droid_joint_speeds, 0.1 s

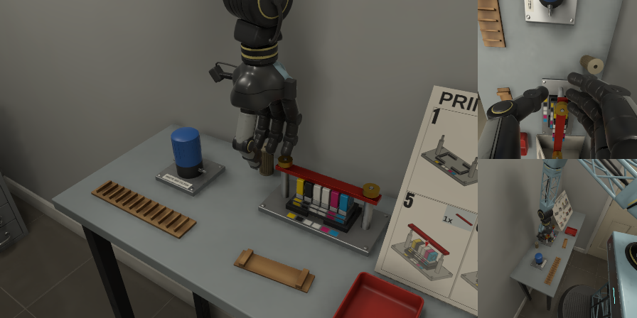R joints 33 61 0 108 -3 11 -22, 560 -318 113, 0 -1 -100, 99 -13 1, 29, tips 0 -28 176, 30 25 178, 0 25 178, -30 30 179. Torso joints 806. Camera -23 -605 536, 71 42 -56, 47 -88 -6

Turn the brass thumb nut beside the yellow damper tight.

[0.38, 0.04, 0.06, -0.22, -0.12, 0.17, -0.24, 0.81, 0.000, 0.000, 0.000, 0.000, 0.000, 0.000, 0.000, 0.000, 0.000, 0.000, 0.000, 0.000, 0.000]
